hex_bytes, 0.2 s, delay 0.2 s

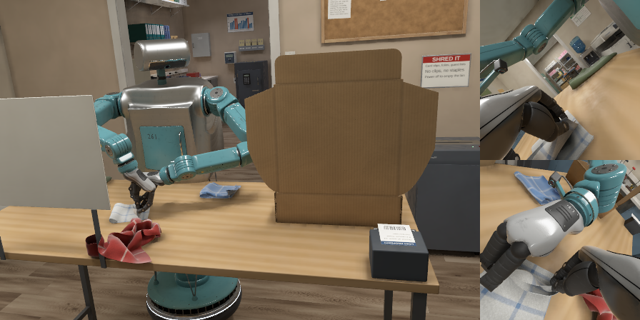R -370 496 1268, -31 95 3, 95 31 -9, 0, tips 13 43 125, 22 48 125, 4 51 126. L -395 496 1363, -49 86 10, 86 50 -10, 0, tips 15 -42 123, 21 -56 125, 4 -55 125. Base. Camera 536, -2 27 96, 100 7 0

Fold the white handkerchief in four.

813852816800800800FFF80080080080080080080080080080F83C816800800800FFF800800800800800800800800800800800800
